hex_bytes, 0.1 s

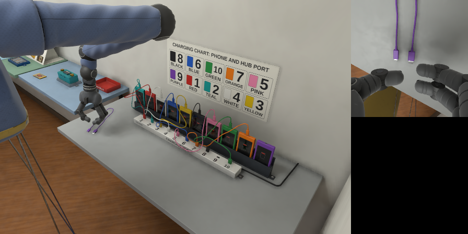R -422 739 1094, -8 99 -9, 98 6 -20, 18, tips 0 -21 159, 15 20 160, -15 20 161. Base. Camera 1661, 0 54 84, 100 -1 0

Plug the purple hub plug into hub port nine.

82E80383D7FC7F680FE0B800800800800800800800800800800800800
